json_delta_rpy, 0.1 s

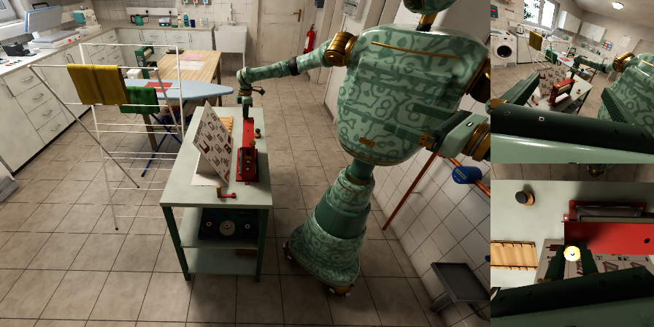R 187 -600 238, -1 0 -100, 56 83 0, 25. L 437 102 593, -21 -98 -7, -98 20 9, 110. Base. Camera 1022 149 834, -58 -51 -64, -68 74 2

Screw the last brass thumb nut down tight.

{"right": {"rotation": {"roll": -0.1, "pitch": 0.0, "yaw": -11.6}, "grip": 0.00}}
